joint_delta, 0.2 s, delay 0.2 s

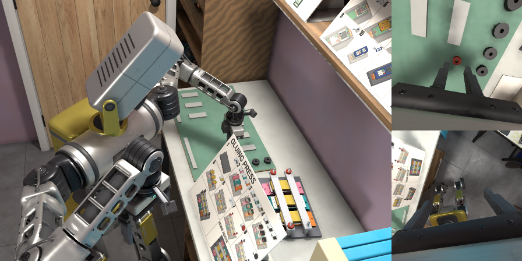R joints 108 41 -64 116 -58 115 -94, 307 -150 419, 0 0 -100, 0 -100 0, 110. L joints 100 129 -122 114 -106 71 40, 141 531 66, 0 0 -100, 77 -63 0, 32. Torso joints 460. Base. Camera 710 -574 1211, -42 62 -66, 80 60 5

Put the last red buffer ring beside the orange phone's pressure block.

L511493468486487478503500
